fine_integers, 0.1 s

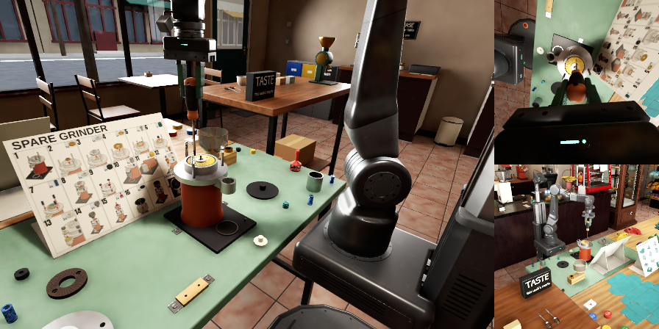R 475 176 385, 0 0 -100, 92 40 0, 31. Base. Camera -53 606 515, 56 -71 -43, -77 -64 5
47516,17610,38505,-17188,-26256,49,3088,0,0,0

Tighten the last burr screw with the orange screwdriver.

47585,17999,38244,-10214,-29731,-33,2162,-15,-6,2
